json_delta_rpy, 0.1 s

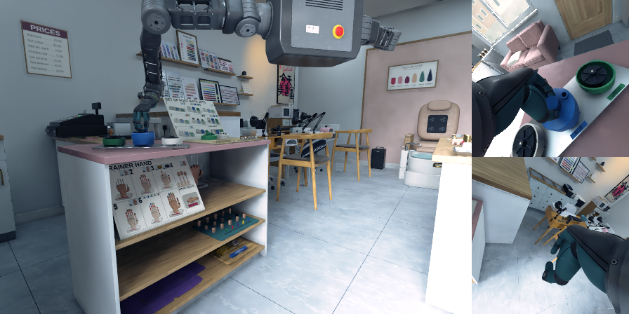R 544 -333 1260, 1 0 -100, 100 -1 1, 11, tips 17 29 107, 17 65 108, 7 44 74, -10 40 66. L 243 662 883, 0 0 -100, 91 -42 0, 28, tips 15 -23 124, 23 -67 126, 5 -67 125, -10 -43 56. Base. Camera -900 531 916, 96 -25 -15, -25 -97 0

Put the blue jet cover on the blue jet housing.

{"left": {"position": {"x": 0.1, "y": -0.4, "z": -1.0}, "grip": 0.14}}
